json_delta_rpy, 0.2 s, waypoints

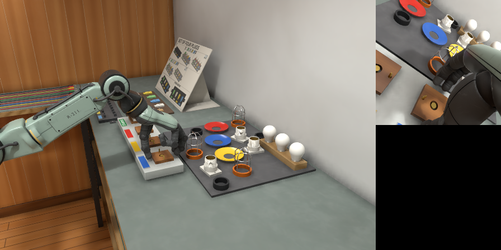R 482 111 54, 0 0 -100, 98 19 0, 66, tips 19 13 149, 31 98 150, 8 98 150, -13 48 77. Base. Camera 419 -762 512, 15 91 -39, 98 -17 -3

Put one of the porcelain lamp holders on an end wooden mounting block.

{"arm": {"position": {"x": 3.8, "y": -2.4, "z": 17.9}, "rotation": {"roll": 0.0, "pitch": 0.0, "yaw": 1.0}, "grip": 0.48, "thumb": {"thumb_x": 0.6, "thumb_y": 6.2, "thumb_z": 0.0}, "index": {"index_x": 0.0, "index_y": -4.7, "index_z": 0.0}, "middle": {"middle_x": 0.2, "middle_y": -4.7, "middle_z": 0.0}, "ring": {"ring_x": 0.0, "ring_y": 0.4, "ring_z": 2.9}}}
